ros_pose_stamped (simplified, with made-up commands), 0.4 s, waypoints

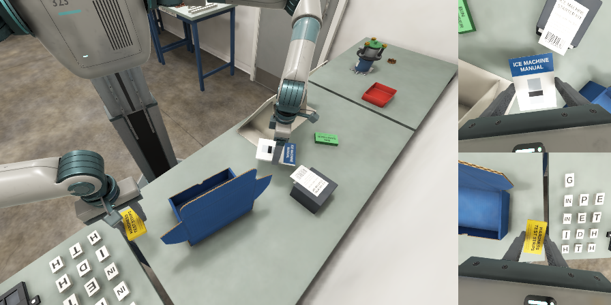R 520 -159 137, -1 0 -100, -3 -100 0, 48. L 532 387 107, 0 1 -100, 69 -72 -1, 105. Base. Camera 856 -40 723, -53 34 -78, 55 84 -1
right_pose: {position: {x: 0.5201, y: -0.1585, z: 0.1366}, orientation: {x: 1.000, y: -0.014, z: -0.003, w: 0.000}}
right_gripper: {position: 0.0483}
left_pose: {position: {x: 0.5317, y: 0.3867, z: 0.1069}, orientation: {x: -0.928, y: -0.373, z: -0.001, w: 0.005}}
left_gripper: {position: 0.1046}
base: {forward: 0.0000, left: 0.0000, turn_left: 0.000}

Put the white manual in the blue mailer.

right_pose: {position: {x: 0.5195, y: -0.1583, z: 0.1372}, orientation: {x: 1.000, y: -0.014, z: -0.002, w: 0.000}}
right_gripper: {position: 0.0426}
left_pose: {position: {x: 0.5062, y: 0.2152, z: 0.1075}, orientation: {x: -0.835, y: -0.550, z: -0.001, w: 0.002}}
left_gripper: {position: 0.0986}
base: {forward: -0.0002, left: 0.0000, turn_left: 0.000}
